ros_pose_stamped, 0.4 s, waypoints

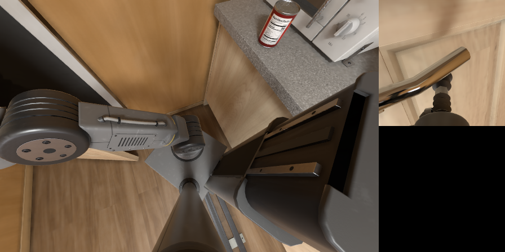R 548 403 1043, 90 -44 -8, 43 90 -10, 40. Base. Camera -27 107 1247, 21 -30 -93, -81 -58 0
pose: {position: {x: 0.5481, y: 0.4034, z: 1.0433}, orientation: {x: 0.128, y: 0.723, z: -0.187, w: 0.653}}
gripper: {position: 0.0400}
base: {forward: 0.0000, left: 0.0000, turn_left: 0.000}

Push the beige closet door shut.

pose: {position: {x: 0.5087, y: 0.3612, z: 1.0946}, orientation: {x: 0.126, y: 0.714, z: -0.191, w: 0.661}}
